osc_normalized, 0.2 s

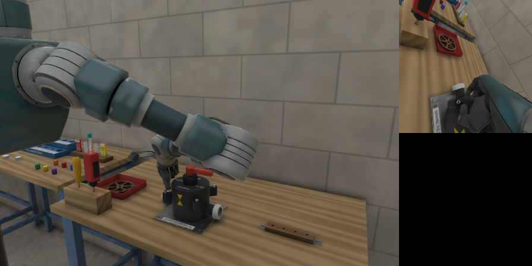R 449 -82 114, 10 -10 -99, 71 71 0, 10, tips 17 29 107, 18 64 108, 6 43 74, -10 40 66, -22 40 59. Base. Camera -272 -641 538, 84 49 -24, 50 -86 -1

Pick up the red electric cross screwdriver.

[-0.003, 0.000, 0.069, 0.000, 0.000, 0.000, 0.79, 0.000, 0.000, 0.000, 0.000, 0.000, 0.000, 0.000, 0.000, 0.000, 0.000, 0.000, 0.000, 0.002, -0.006, 0.005, 0.000, 0.000, 0.000]
